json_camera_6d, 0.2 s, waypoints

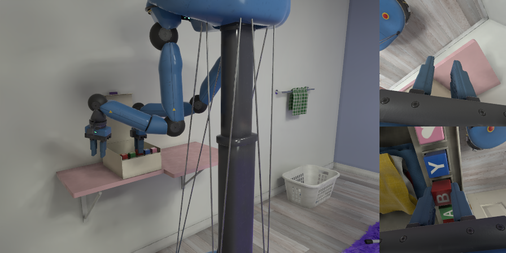R -278 129 1476, -3 98 17, 60 16 -78, 29. L -390 114 1151, -11 93 35, -97 -17 15, 30. Base. Camera 556, -1 -98 -21
{"right": {"position": [-0.278, 0.129, 1.476], "rotation": [0.796, -0.084, 0.599, 0.604, 0.156, -0.781], "gripper": 0.029}, "left": {"position": [-0.390, 0.114, 1.151], "rotation": [-0.201, 0.325, -0.924, -0.974, -0.169, 0.152], "gripper": 0.030}, "base": [0.000, 0.000, 0.000]}

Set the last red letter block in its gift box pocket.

{"right": {"position": [-0.278, 0.131, 1.476], "rotation": [0.800, -0.078, 0.594, 0.598, 0.161, -0.785], "gripper": 0.019}, "left": {"position": [-0.389, 0.114, 1.152], "rotation": [-0.196, 0.322, -0.926, -0.975, -0.165, 0.149], "gripper": 0.030}, "base": [0.001, 0.000, 0.000]}
